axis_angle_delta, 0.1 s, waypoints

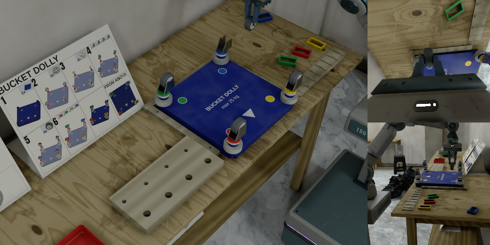R 193 -543 200, 0 1 -100, 2 100 1, 21. Base. Camera 1440 255 1200, -52 -46 -72, -67 74 1

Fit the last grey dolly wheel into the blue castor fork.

position: 6.3 -5.3 -1.3; rotation: 0.17 -0.34 0.93 0.9; gripper: 0.0
base: -0.1 0.0 0.0
